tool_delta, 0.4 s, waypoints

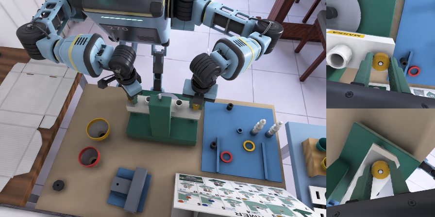R -127 683 451, 0 100 0, -58 0 81, 29. L 120 683 414, 0 100 0, 97 0 -23, 27. Base. Camera 871, -1 86 51, 100 1 0

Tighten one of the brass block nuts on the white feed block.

R500500500500500512471 L500500500500500500473
